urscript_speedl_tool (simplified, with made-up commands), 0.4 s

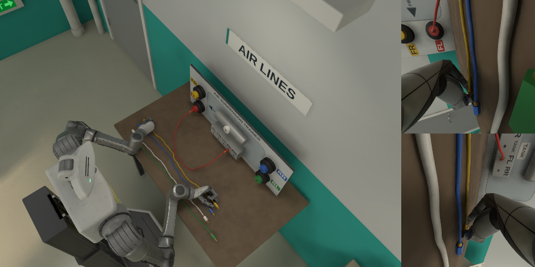R 101 1702 537, 67 53 -53, 62 -1 78, 8, tips 15 32 136, 16 67 138, 7 47 80, -11 43 71. L -321 1702 1055, -38 52 77, -89 1 -45, 0, tips 17 -40 133, 17 -64 136, 7 -47 77, -11 -43 68. Base. Camera 2493, 1 87 50, 100 -1 0

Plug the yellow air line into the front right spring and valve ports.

right: speedl(in_tool([-0.039, 0.005, -0.033, 0.00, 0.00, 0.00]), a=5)
right: rq_move(255)
right: set_thumb([0.000, 0.008, 0.001])
right: set_index([0.000, -0.003, 0.001])
right: set_middle([0.000, 0.000, 0.000])
right: set_ring([0.000, 0.000, 0.000])
left: speedl(in_tool([-0.040, -0.005, -0.030, 0.00, 0.00, 0.00]), a=5)
left: rq_move(255)
left: set_thumb([0.000, 0.000, 0.000])
left: set_index([-0.002, 0.002, 0.001])
left: set_middle([0.000, -0.001, -0.012])
left: set_ring([0.000, -0.003, -0.010])
set_base([0.000, 0.000, 0.000])
